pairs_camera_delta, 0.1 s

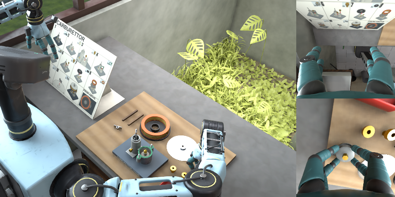R 199 264 1215, -4 72 69, -89 -34 31, 27, tips 19 -22 130, 19 21 130, -19 21 130, -19 -22 131. L -425 -192 1305, -4 72 69, 73 50 -48, 112, tips 19 66 131, 19 -66 131, -19 -66 131, -19 66 131. Base. Camera 1054, 4 -72 -69

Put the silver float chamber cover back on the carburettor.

R: position x=-14 y=-19 z=-13 rotation rx=-0.4 ry=+5.4 rz=+5.2 grip=-15 thumb thumb_x=+0 thumb_y=+5 thumb_z=-2 index index_x=+0 index_y=-10 index_z=-3 middle middle_x=+0 middle_y=-9 middle_z=-3 ring ring_x=+0 ring_y=+10 ring_z=-3 | L: position x=+0 y=+0 z=+0 rotation rx=+0.1 ry=+0.0 rz=+0.0 | base forward=+0 left=+0 turn_left=+0.0
